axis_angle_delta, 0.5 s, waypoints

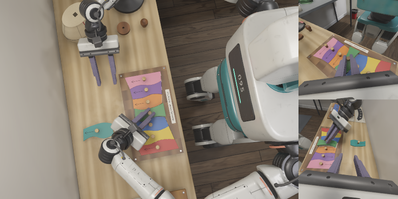R 538 -122 124, 3 68 -73, 100 -5 0, 46. L 401 12 44, -55 -45 -70, -66 75 4, 14. Base. Camera 409 109 1039, -2 -15 -99, -99 15 -1

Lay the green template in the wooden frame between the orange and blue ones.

left position: 0.4 0.0 -0.4; rotation: -0.30 0.08 0.95 0.1; gripper: 0.0
base: 0.0 0.0 0.0
